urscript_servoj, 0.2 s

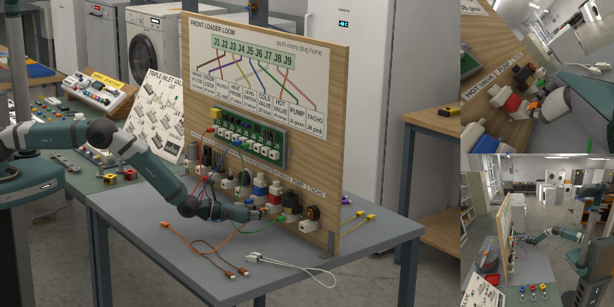R joints -40 77 62 -39 87, 673 568 78, 21 97 -16, 97 -22 -6, 4, tips 13 33 124, 17 59 125, 6 45 63. Torso joints 668. Base. Camera 2029 -994 995, -65 68 -33, 72 69 -1
servoj([-0.7060, 1.3386, 1.0740, -0.6795, 1.5194])
rq_move(244)
set_thumb([0.013, 0.033, 0.124])
set_index([0.017, 0.059, 0.125])
set_middle([0.006, 0.045, 0.063])
set_torso([0.668])
set_base([0.000, 0.000, 0.0000])

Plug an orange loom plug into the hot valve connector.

servoj([-0.7124, 1.3525, 1.0446, -0.6676, 1.5196])
rq_move(255)
set_thumb([0.018, 0.061, 0.112])
set_index([0.021, 0.031, 0.112])
set_base([0.000, 0.000, -0.0003])
